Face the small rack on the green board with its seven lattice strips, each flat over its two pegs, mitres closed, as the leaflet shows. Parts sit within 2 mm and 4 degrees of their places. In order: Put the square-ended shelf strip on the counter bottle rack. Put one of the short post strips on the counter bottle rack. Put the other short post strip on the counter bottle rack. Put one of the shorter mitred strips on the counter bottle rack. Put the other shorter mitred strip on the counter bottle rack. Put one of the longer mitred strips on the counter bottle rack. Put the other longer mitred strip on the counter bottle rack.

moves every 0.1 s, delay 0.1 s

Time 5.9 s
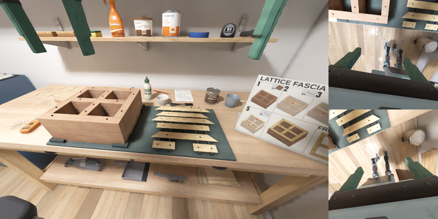C536 R549510293500600500597500478110e599493248 L450511310500600500597500477110e396483261 E513536

hold
R500497499e499495497 L500497499
R500490498e499488495 L500490498e501489495
R499481498501500500500e498481494 L500482498501500500500e502479492
R499475498e497477495 L499475498e503474491
R500470498501500500500e495475495 L499470498501500500500e504473491
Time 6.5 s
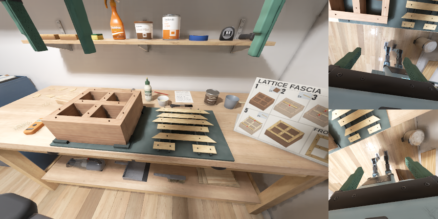C536 R550509295500600501597500478110e598492248 L450510311500600501597500477110e398482261 E513536

R500473498e496477496 L500473498e503474492
R499477498501500499500e496478496 L500477499e502475493
R500480500e497478495 L499480499e501476493
R500479500e496478494 L499480499501500500500e501476494
R500479500e495479494 L500479500e501478497
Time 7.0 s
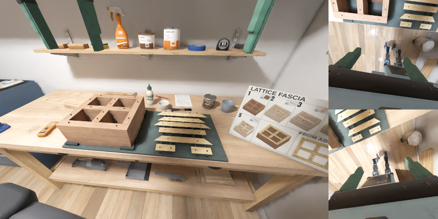C536 R551510302501600502597500478110e598493253 L452511318500600502597500477110e401482265 E513536

R500481501e494480493 L501480501e501481501
R500486503e493481493 L501486503499500500500e501485504
R501494505499500501500e493485494 L501494505498500500500e501488505
R502502506498500501500 L501502506498500500500e502496507
R501504505 L501504505499500500500
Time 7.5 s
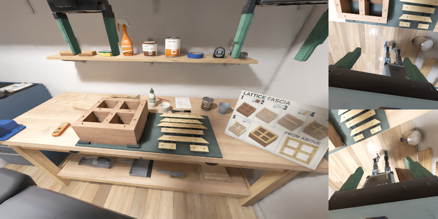C536 R554515315500600501597501478110e597497262 L455516332500600501597500477110e404486278 E513536

R501505503
hold
hold
hold
B501502500
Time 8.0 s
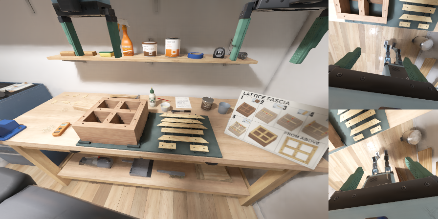C536 R554515315500600500597500478110e597497262 L455516332500600500597500477110e404486279 E513536

B502504501
B504507502
B505511502
B506514502
B508517503
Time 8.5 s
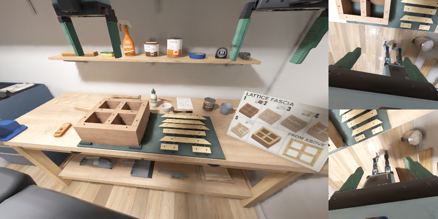C536 R554516315499600500597501478110e597497262 L455516332500600500597500477110e405486278 E513536

B509520504
B511523505
B512525505
B513527505
B514529505
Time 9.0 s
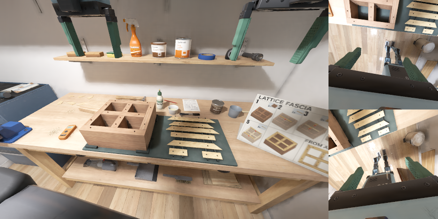C536 R554516315500600500597500478110e597497262 L455516332500600500597500477110e404486279 E513536

B515532506
B515534507
B516535507
B517536507
B518537507
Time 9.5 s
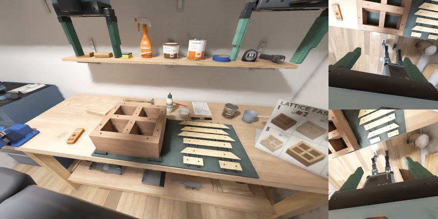C536 R554515315500600500597500478110e599497260 L455516332500600500597500477110e406486277 E513536

B518538507
B518539507
B518540507
B518540508
B518539508
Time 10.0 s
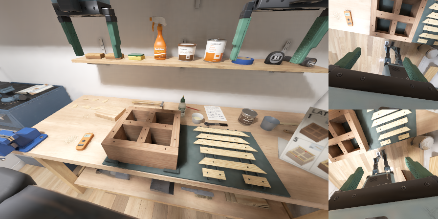C536 R554515315500600500597500478110e599497260 L455516332500600500597500477110e406486277 E513536

B518539508
B518538507
B518537507
B517536507
B516535507
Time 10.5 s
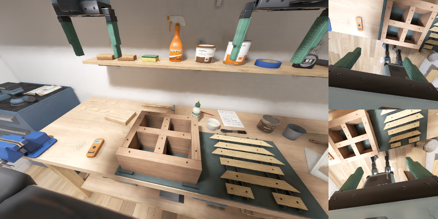C536 R554515315500600500597500478110e597497262 L455516332500600500597500477110e404486278 E513536

B516533506
B515531506
B514529506
B512527505
B511525504
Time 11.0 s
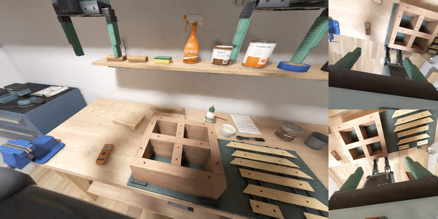C536 R554515315500600500597500478110e597497262 L455516332500600500597500477110e404486278 E513536

B510522504
B509519504
B508517503
B507514503
B505510502
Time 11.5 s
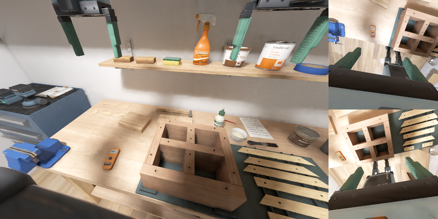C536 R554515315500600500597500478110e597497262 L455516331500600500597500477110e404486278 E513536

B503507501
B502504501
hold
hold
E499500
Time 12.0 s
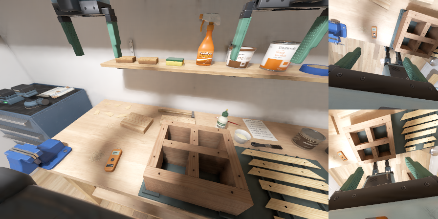C536 R554515315500600500597500478110e597497262 L455516332500600500597500477110e404486278 E513536

E486503
E460507
E431512
E414515
E419515
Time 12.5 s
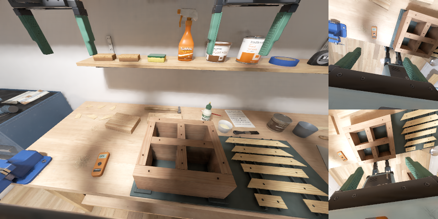C538 R538515323500600500600500496110e589496279 L437515322500600500600500495110e397485260 E503538

E444510
hold
hold
hold
hold
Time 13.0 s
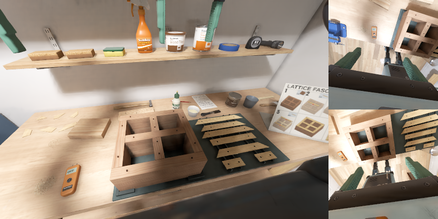C540 R513514330500600500598500520110e574495300 L416514304500600500598500520110e392484235 E488540

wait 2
R503504500
R507509501500500500491e511500498
R514517502500502500500e519498495
R520524503500504500486e526501494
R525532504500508500500e532510499
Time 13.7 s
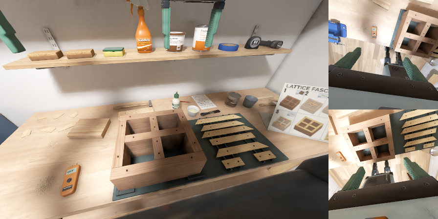C540 R516518331500600500598500519101e579495299 L416515304500600500598500520110e392484235 E488540

R528537504499513500491e535516500
R531541505499516500500e537518498
R533541505500518500491e537519496
R533541504500519500500e535521495
R532541504500519500491e532519493
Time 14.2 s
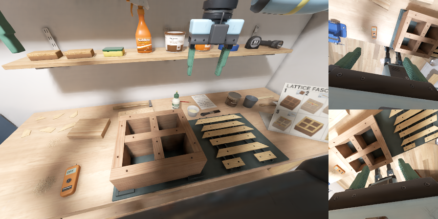C540 R534540333500600500600500491074e601505297 L416514304500600500598500520110e392484235 E488540

R531539505500519500500
R530539505500519500491
R529538505500519500500
R528538504500519500490
R528537504500519500500
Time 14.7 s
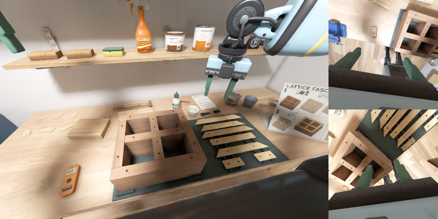C540 R548560336500600500591500459056e613515294 L416514304500600500598500520110e392484235 E488540

R527537504500519500500e519519491
R527538504500518500500e518518490
R527539504500518500500e517519490
R527540505500519500500e516519490
R527539505500519500500
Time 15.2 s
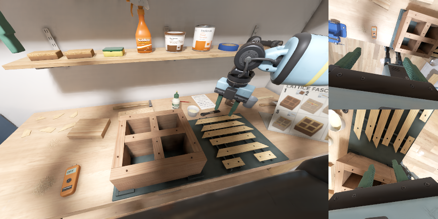C540 R565583338500600500569500427046e625527288 L416514304500600500598500520110e392484235 E488540

R527540504500519500500
R527543504500519500500e513526491
R528545505500519500500
R528546505500518500500
R525546504500517500500e507521494
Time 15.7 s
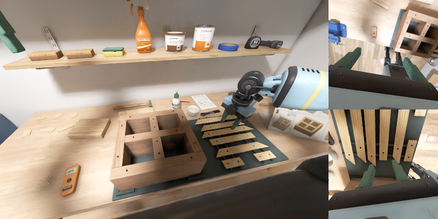C540 R580607341500600500539500408046e631540284 L416514304500600500598500520110e392484235 E488540

R521543504500515500500
R516538503500510500500
R512532502501505500500
R507523501501502500500
R503515500
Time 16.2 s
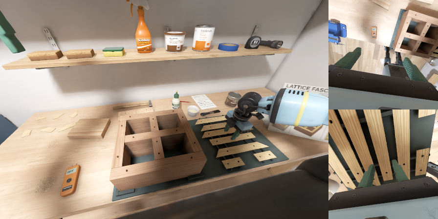C540 R590627342500600500520500402046e632547284 L416514304500600500598500520110e392484235 E488540

R500507500
R500502500
hold
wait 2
R500503500
R500507501
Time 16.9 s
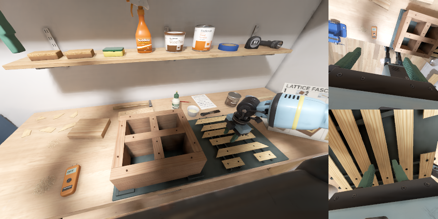C540 R590630342500600500520500402046e632547284 L416514304500600500598500520110e392484235 E488540

R500511501e499507502
R500513500500501500500
R500512499
R499508500
R500504500
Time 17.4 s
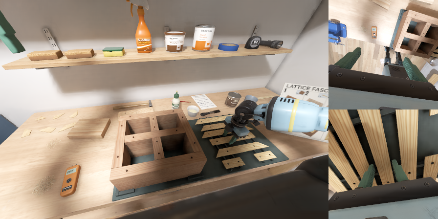C540 R590635342500600500519500402046e631549285 L416514304500600500598500520110e392484235 E488540

hold
R500500500
R500500500500500500460
R500500500500500500460
R500500500500500500461
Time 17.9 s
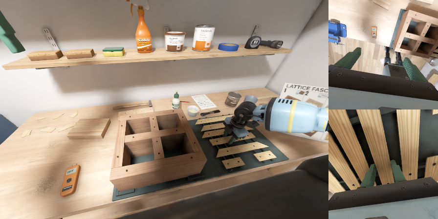C540 R590636342500600500519500402036e631550285 L416514304500600500598500520110e392484235 E488540

hold
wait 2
R500495500
R499489500
R496478500
R493469499
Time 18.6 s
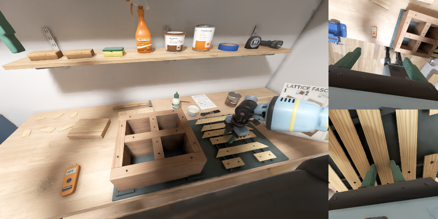C540 R590633342500600500519500402036e631549285 L416514304500600500598500520110e392484235 E488540

R484462498
R475459496
R468458495
R463460495e489483514
R460464494e485482518
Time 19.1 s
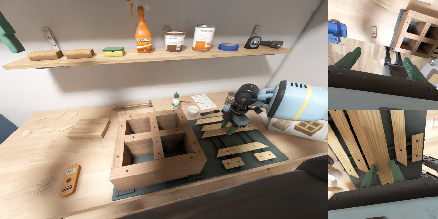C540 R575610340500600501519501402036e629542287 L416514304500600500598500520110e392484235 E488540

R458468494499499500500e482482520
R456471493e479483521
R454472493e476483522
R452476493e472482523
R451479493e469481523
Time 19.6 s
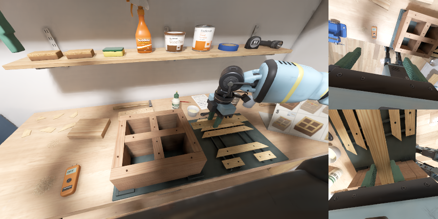C540 R551594337500600500519500402036e617533299 L416515304500600500598500520110e392484235 E488540

R450481493
R450485492
R449487493
R448489493
R447493492e454488517
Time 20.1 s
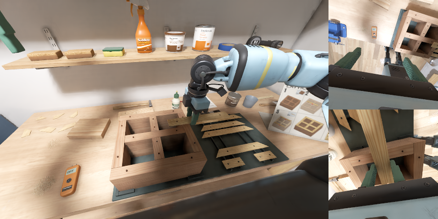C540 R523586333500600500520500402036e596525310 L416514304500600500598500520110e392484235 E488540

R447497492e452490515
R447501493e451494513
R447506493e451499511
R449511493e451503509
R452517493e454507507
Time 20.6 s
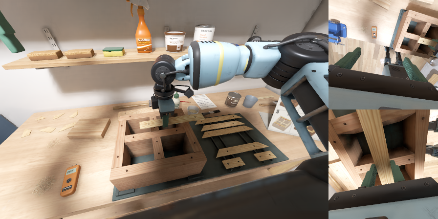C540 R494587329500600500520500402036e569523317 L416514304500600500598500520110e392484235 E488540

R463522495
R474523497
R487520499
R495514499
R499507500
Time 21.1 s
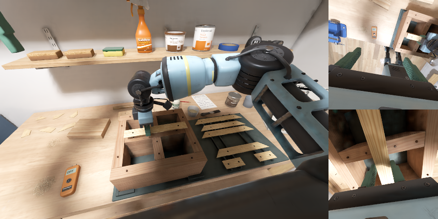C540 R481598327499600500520500402036e557528319 L416514304500600500598500520110e392484235 E488540

hold
hold
hold
R499505500500501500500
R498511500
R498512500
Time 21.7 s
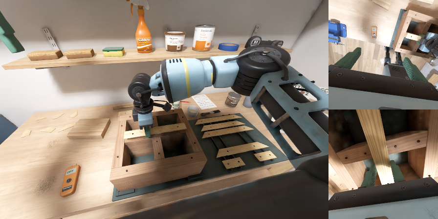C540 R481600327499600500519500402036e556530319 L416514304500600500598500520110e392484235 E488540

R499509501
R500508500
R501506500
R500503500
R500501500
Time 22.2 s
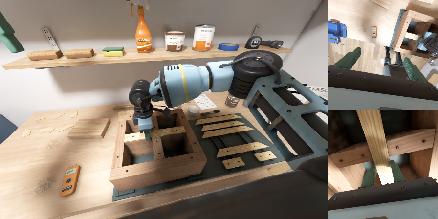C540 R481604327499600500519500402036e555532319 L416514304500600500598500520110e392484235 E488540

hold
hold
R500500500500500500511
hold
hold
hold
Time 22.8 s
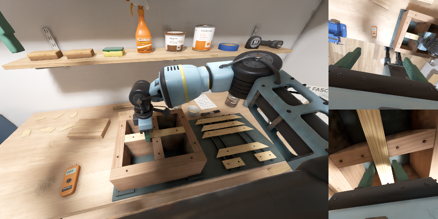C540 R481604327499600500519500402047e556532319 L416514304500600500598500520110e392484235 E488540

R500497500
R500493500
R503485500
R509476499
R520472497
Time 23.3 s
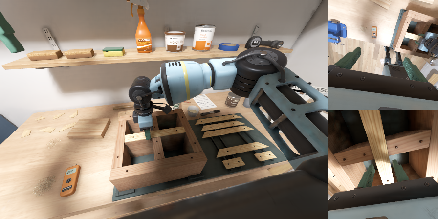C540 R482598327499600500519500402047e558528319 L416514304500600500598500520110e392484235 E488540

R535474494
R546481492e546486492
R551490492e550491490
R553498492e550498489
R554505491e552504487
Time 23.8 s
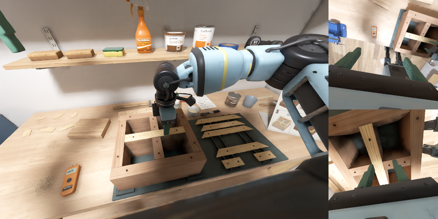C540 R506590323499600500519501402047e582523315 L416515304500600500598500520110e392484235 E488540

R553507491e551507484
R552510491e550510481
R552514491e549513478
R551515491e547515475
R550517491e544518472
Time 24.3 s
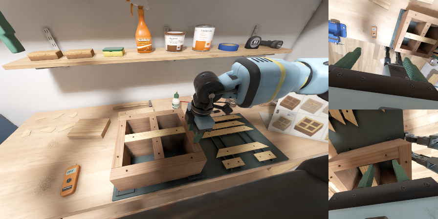C540 R532595319499600501519501402047e605527306 L416514304500600500598500520110e392484235 E488540

R549519492e542520469
R548520492e540521465
R548523491499499500500e537524462
R547525492
R546527492
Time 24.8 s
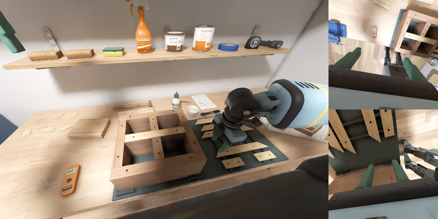C540 R559606314499600500520500402047e628539288 L416514304500600500598500520110e392484235 E488540

R543529492
R540532493
R534533494
R525532496
R515526498
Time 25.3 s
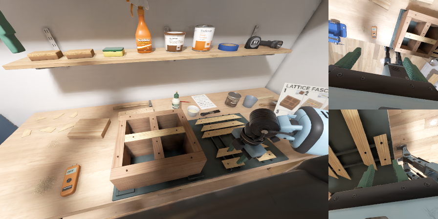C540 R580623310500600499519499402047e640550267 L416514304500600500598500520110e392484235 E488540

R507518499
R502510500
R500504500
hold
hold
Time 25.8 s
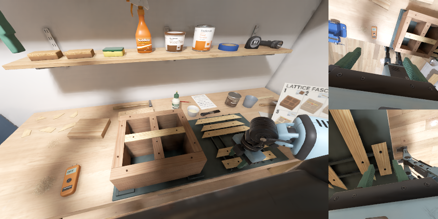C540 R583630310500600499519499402047e641552265 L416514304500600500598500520110e392484235 E488540

R500503500
R500506500
R501510501501501500500
R501513501
R500512500500500500500
R499508500
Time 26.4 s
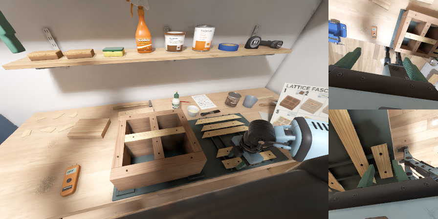C540 R584635310500600500519500402047e640553267 L416514304500600500598500520110e392484235 E488540

R500504500
hold
hold
R500500500500500500460
R500500500500500500460
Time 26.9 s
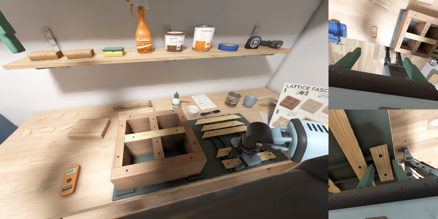C540 R584637310500600500519500402042e640553267 L416514304500600500598500520110e392484235 E488540

R500500500500500500460
R500500500500500500490
R500500500500500500490
R500500500500500500490
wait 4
R500495500
R500489500
R498482500500496500500
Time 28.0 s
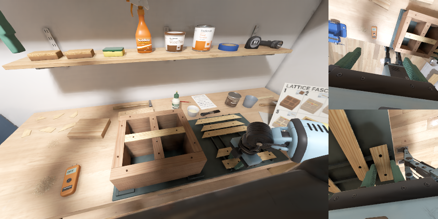C540 R584635310500600500519500402036e641552266 L416514304500600500598500520110e392484235 E488540

R495477500500491500500
R490472500500487500500
R484469501500483500500
R476466501500478500500
R470465501500475500500
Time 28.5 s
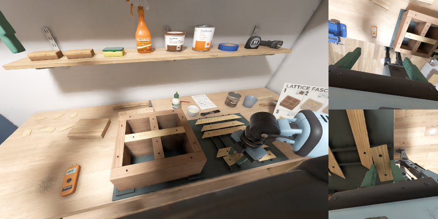C540 R579622310500600500537500407036e640551267 L416514304500600500598500520110e392484235 E488540

R465464501500472500500
R461465500499469500500
R458467500499468500500
R456469500500468500500
R455471500500468500500e465474539
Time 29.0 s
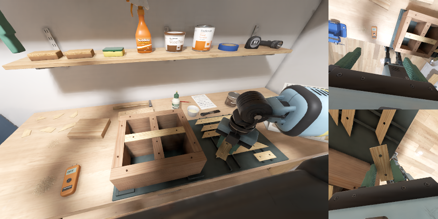C540 R557602311500600500583500445036e628540289 L416514304500600500598500520110e392484235 E488540

R454473500500469500500e463473536
R452477500500470501500e457477534
R450480500499471501500e455480532
R451485501499474500500e454484529
R453490501500478500500e454488525
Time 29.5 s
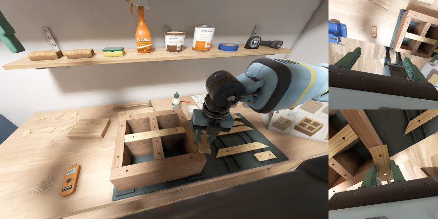C540 R531588310500600499600500499036e604528307 L416514304500600500598500520110e392484235 E488540

R452495501500485501500e454491521
R451500501500492501500
R450506502501496500500
R451514502
R460520502
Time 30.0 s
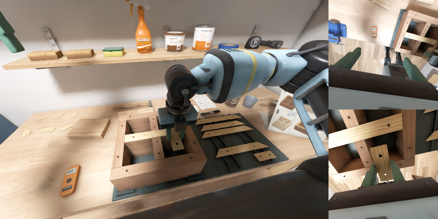C540 R504588311501600499598499520036e577526317 L416514304500600500598500520110e392484235 E488540

R472523502e472509507
R486520502e485507504
R495513501
R499507500
R500502500
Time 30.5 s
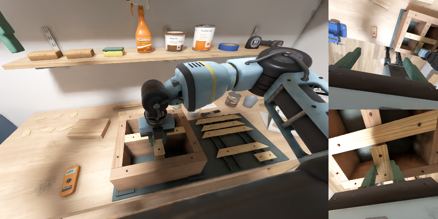C540 R493598311500600499598500519036e568530319 L416514304500600500598500520110e392484235 E488540

hold
hold
R500507501499501500500
R500513501
R500513500
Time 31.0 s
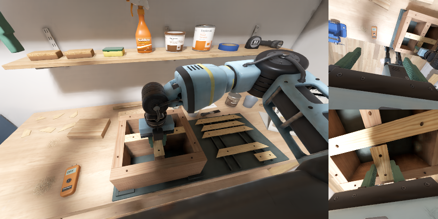C540 R493601312501600498598500518036e568532319 L416514304500600500598500520110e392484235 E488540

R499509500500500501500
R500507500
R500505500
R500503499
hold
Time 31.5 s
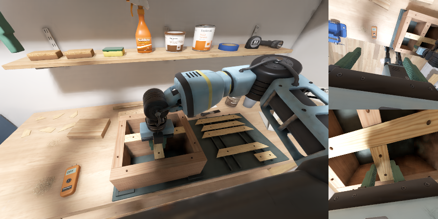C540 R493604312500600498598501518036e568534320 L416514304500600500598500520110e392484235 E488540

R500501500
R500501502
hold
hold
hold
R500501501500500500511
